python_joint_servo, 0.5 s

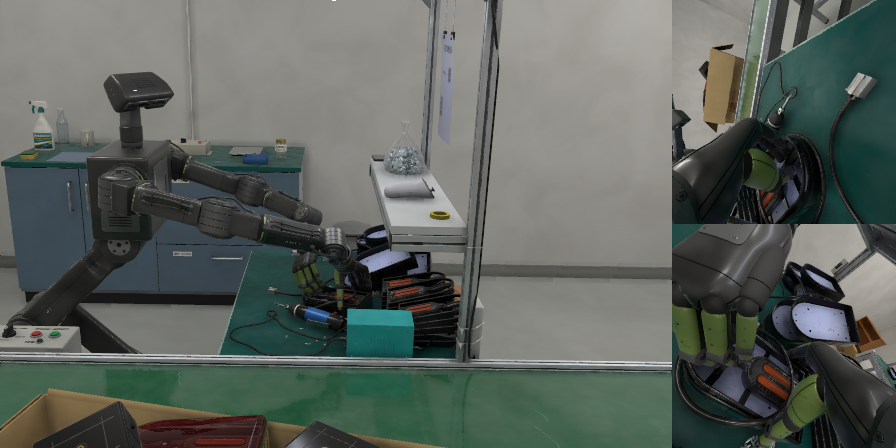R joints 86 30 -106 45 136 -50 -71, 657 -210 39, 11 -1 -99, 40 91 4, 96, tips 15 -17 121, 21 110 123, 4 108 125, -13 108 121, -28 97 106. L joints 72 -3 -79 51 98 -52 -88, 559 -166 38, 44 -23 -87, 49 87 3, 12, tips 16 -34 124, 21 -62 125, 4 -60 125, -12 -55 122, -28 -57 109. Torso joints 322. Camera 583 -1915 772, 2 96 -29, 100 -1 2
right.servo_j([1.504, 0.520, -1.856, 0.786, 2.375, -0.870, -1.241])
right.gripper.move(0.096)
right.move_thumb(0.015, -0.017, 0.121)
right.move_index(0.021, 0.110, 0.123)
right.move_middle(0.004, 0.108, 0.125)
right.move_ring(-0.013, 0.108, 0.121)
right.move_little(-0.028, 0.097, 0.106)
left.servo_j([1.258, -0.048, -1.373, 0.896, 1.702, -0.904, -1.539])
left.gripper.move(0.012)
left.move_thumb(0.016, -0.034, 0.124)
left.move_index(0.021, -0.062, 0.125)
left.move_middle(0.004, -0.060, 0.125)
left.move_ring(-0.012, -0.055, 0.122)
left.move_little(-0.028, -0.057, 0.109)
torso.move(0.322)

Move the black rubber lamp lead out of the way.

right.servo_j([1.499, 0.525, -1.851, 0.791, 2.378, -0.863, -1.247])
right.gripper.move(0.095)
right.move_thumb(0.016, 0.037, 0.125)
right.move_index(0.020, 0.078, 0.129)
right.move_middle(0.004, 0.088, 0.126)
right.move_ring(-0.012, 0.101, 0.123)
right.move_little(-0.028, 0.098, 0.106)
left.servo_j([1.275, -0.049, -1.410, 0.889, 1.745, -0.889, -1.548])
left.gripper.move(0.026)
left.move_thumb(0.016, -0.025, 0.125)
left.move_index(0.021, -0.070, 0.125)
left.move_middle(0.004, -0.069, 0.125)
left.move_ring(-0.012, -0.066, 0.122)
left.move_little(-0.028, -0.068, 0.109)
torso.move(0.321)
